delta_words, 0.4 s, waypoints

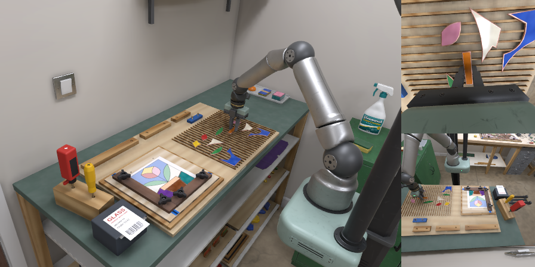R 224 723 1293, 0 100 0, 84 0 -55, 18. Base. Camera 762, 4 51 86, 100 -8 0

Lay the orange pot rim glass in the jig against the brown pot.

R left 37 up 47 near 55 tipaway 0 close 18 B500500500
